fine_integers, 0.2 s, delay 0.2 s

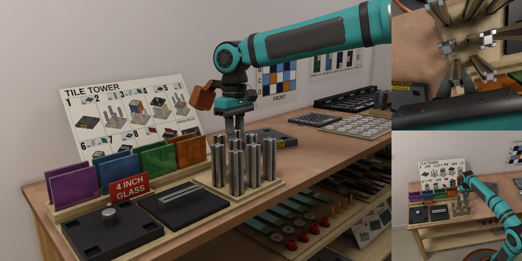R 531 236 104, 0 0 -100, -19 98 0, 24. Base. Camera -189 708 371, 87 -42 -27, -45 -89 -5
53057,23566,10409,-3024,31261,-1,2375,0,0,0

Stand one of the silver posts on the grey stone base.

53221,23342,12500,-3024,31253,20,36,-5,5,1
